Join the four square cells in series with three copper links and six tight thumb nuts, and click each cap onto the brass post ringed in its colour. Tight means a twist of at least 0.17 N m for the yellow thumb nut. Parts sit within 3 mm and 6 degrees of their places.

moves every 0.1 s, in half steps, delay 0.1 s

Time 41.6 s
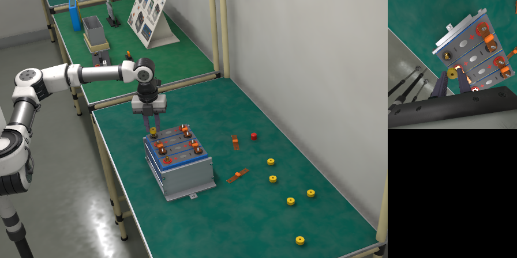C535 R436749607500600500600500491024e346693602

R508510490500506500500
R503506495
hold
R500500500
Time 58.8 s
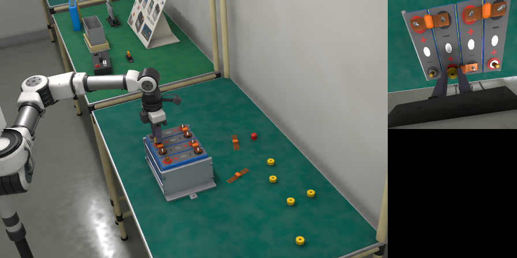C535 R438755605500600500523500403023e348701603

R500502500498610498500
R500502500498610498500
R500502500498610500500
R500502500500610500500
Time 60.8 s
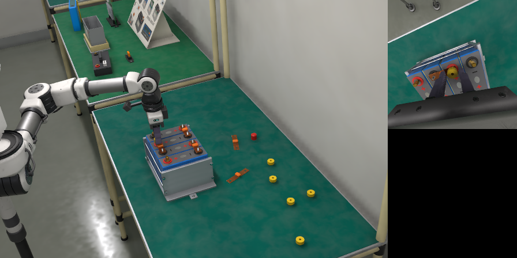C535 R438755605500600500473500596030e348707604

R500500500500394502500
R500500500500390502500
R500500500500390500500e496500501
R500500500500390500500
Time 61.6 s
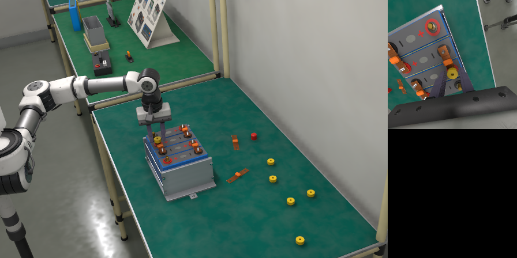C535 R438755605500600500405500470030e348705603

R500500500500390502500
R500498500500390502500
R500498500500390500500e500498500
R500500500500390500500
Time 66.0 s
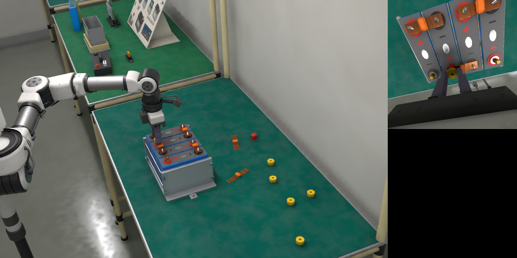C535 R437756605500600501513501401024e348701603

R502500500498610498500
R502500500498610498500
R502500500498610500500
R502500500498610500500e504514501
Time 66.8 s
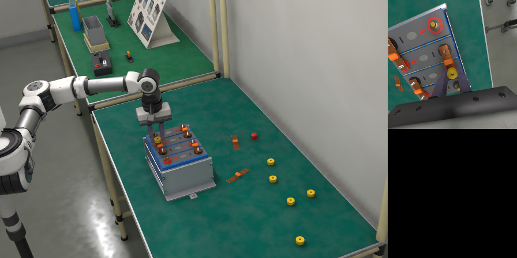C535 R438756605500600500401500484024e348705603

R502500498500610498500
R502500498500610498500
R500500500498610498500
R500500500498610500500
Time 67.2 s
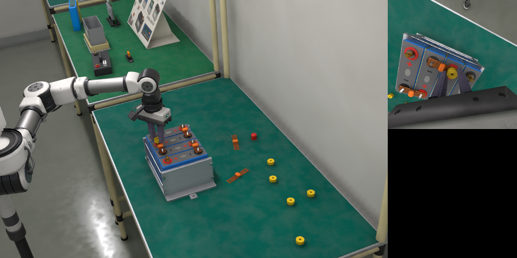C535 R438756605500600501421500561024e348706604

R500500500500604500510
R500500498500566498506
hold
R500500500
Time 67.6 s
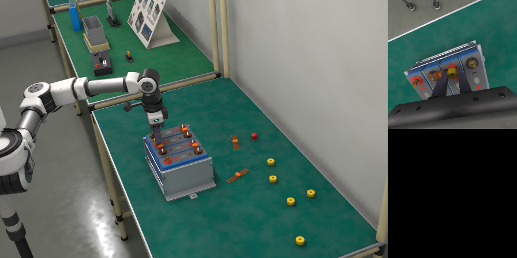C535 R438756605500600500478500598025e348707604

R500500502500492500500
R500500500500454502500e500504500
R500500500500414502500
R500500500500394500500
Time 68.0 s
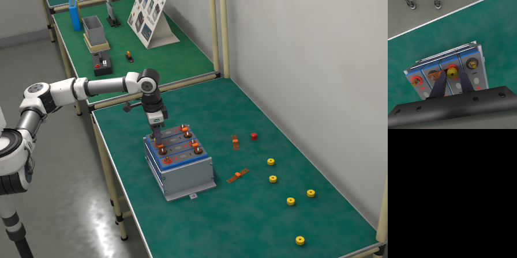C535 R438756605500600500458500591030e348707604

R500500500500390500500
R500500500500390500500
R500500500500390500500
R500500500500390500500
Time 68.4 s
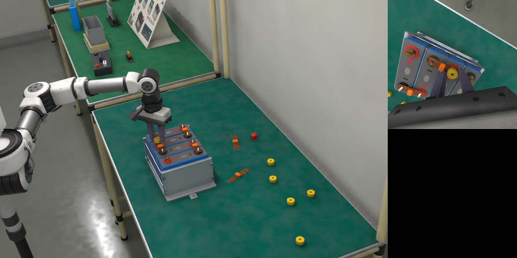C535 R438756605500600500409500541030e348706604

R500500500500390500500e500498500
R500500500500390500500
R500500500500390500500
R500500500500390502500
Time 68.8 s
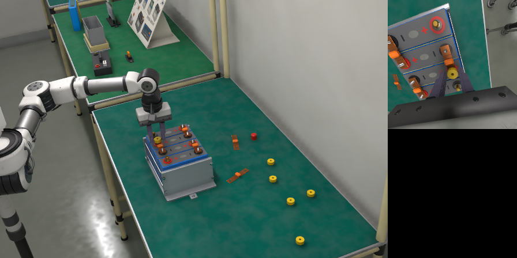C535 R438756605500600500408500461030e348705603

R500500500500390502500
R500500500500390500500
R500500500500390500500
R500500500500390500500e502496500
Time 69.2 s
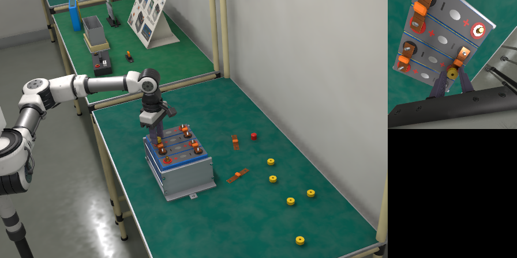C535 R438756605500600500466500406030e348702603

R500500500500390500500
R500500500500390500500
R500500500500390502500
R500500500502390502500
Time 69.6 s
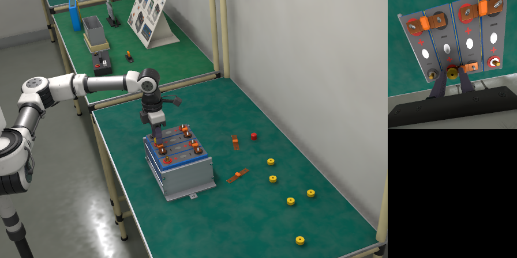C535 R438756605500600499546499411030e347701603

R500500500502390500500
R500500500500390500500
R498500500500390500500e502496500
R500500500500392500500
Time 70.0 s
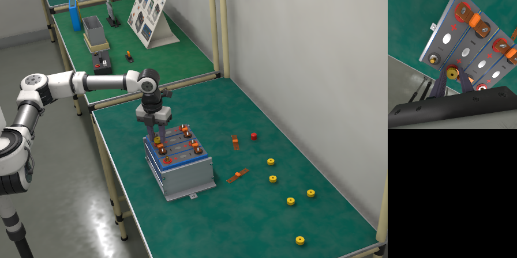C535 R438756605500600500597500474030e347698603

R500500500500392500500
R500500500500390502500
R500500500500390502500
R500500500500390500500
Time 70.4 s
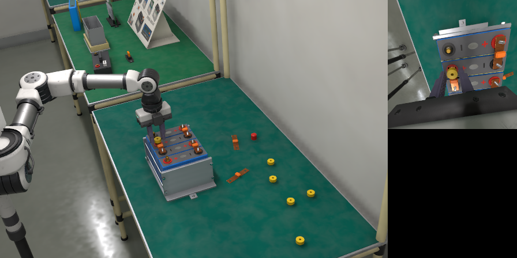C535 R438756605500600500585500552030e347695602

R500500500500398500500
R498500500500436500500
R500498500500476500500
hold
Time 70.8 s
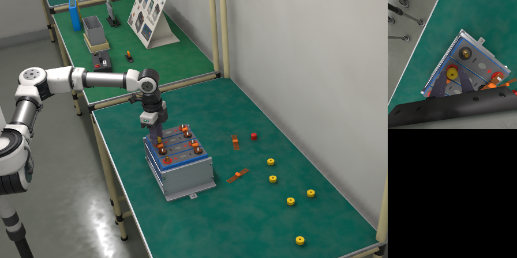C535 R438756605500600500533500594030e347692602

R500500500500500500483
hold
hold
hold
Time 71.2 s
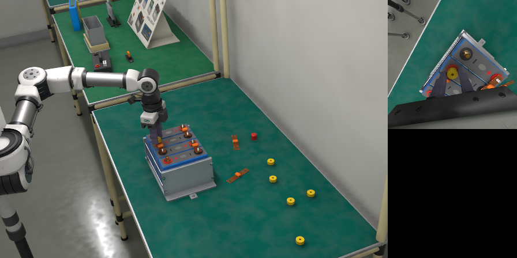C535 R438756605500600500531500595024e347692602

hold
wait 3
R500500500500546500500
R500500500500590500500
R500500500500606500500
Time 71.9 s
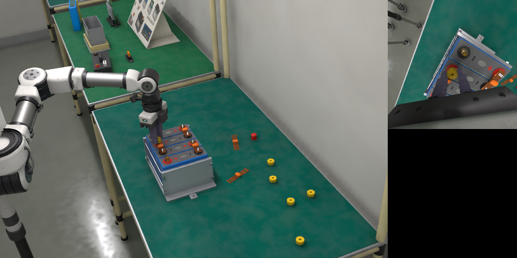C535 R438756605500600500552500585024e347692602

R500500500500608500500e501522504
R500500500500608500500
R500500500500608500500
R500500500498608500500
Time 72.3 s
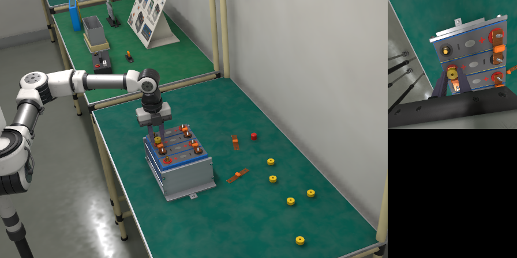C535 R438756605500600500598500522024e347696602

R500500500498608500500
R500500500500608498500
R500500500500608498500
R500500500498608498500
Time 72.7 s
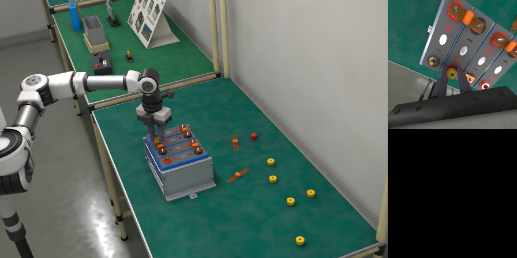C535 R438756605500600500583500445024e348699603

R500500500498608498500
R500500500498608498500
R500500500500608498500
R500500500500608500500e500518502
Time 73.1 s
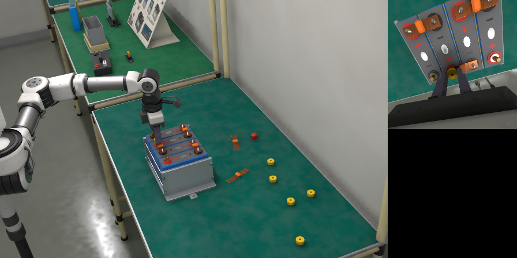C535 R438756605500600500508500400024e347701603

R500500500498608500500
R500500500498608500500
R500500500498608500500
R500500500498608500500
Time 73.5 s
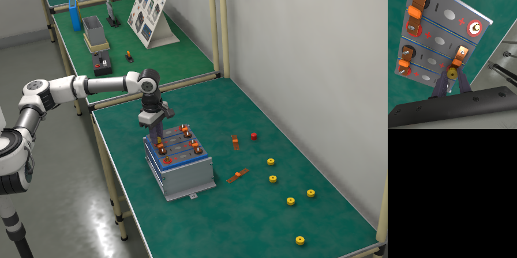C535 R438756605500600500441500419024e348704603

R500502500498608500500
R500502500500598500500
R502500500500586500500
R502500500500570500500
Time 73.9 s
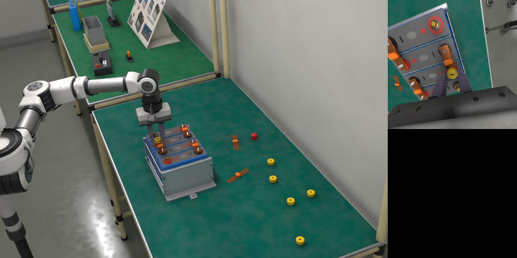C535 R438756605500600500401500488024e348705604

R500500500500556500500
R500500500500544498500
R500500500500532500500
R500500500500516500500
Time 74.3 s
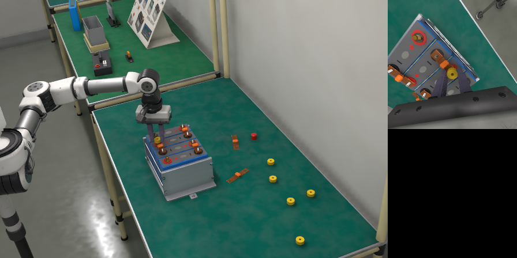C535 R438756605500600500402500520024e348706604

R500500500500506500500
hold
hold
R502500500500512500500
R502500500500520500500
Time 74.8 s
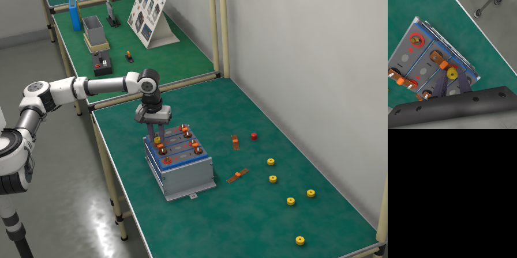C535 R438756605500600500403500522024e348706604

R500500500500522500500
R500500500500520500500
R500500500500514500500
hold
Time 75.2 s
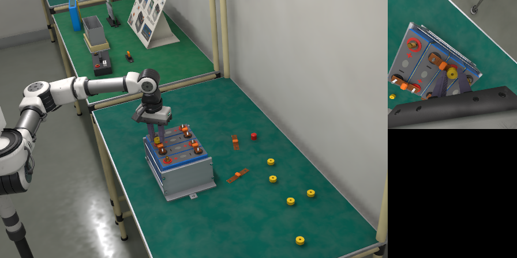C535 R438756605500600500406500535024e348706604

hold
R500500500500500500510
R500500500500500500506
hold
hold
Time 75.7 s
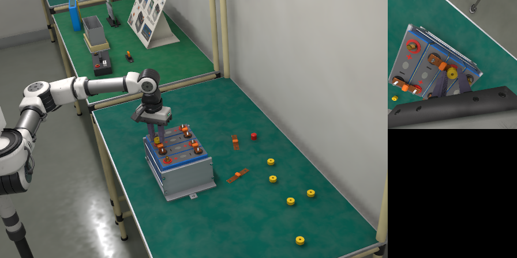C535 R438756605500600500407500537034e348706604

hold
hold
hold
hold
R500490500
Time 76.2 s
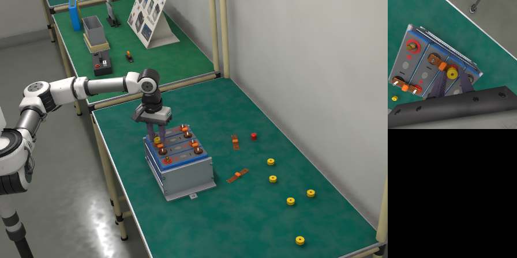C535 R438756605500600500407500537030e348706604

R500476500
R500458500
R502448500
R502454500
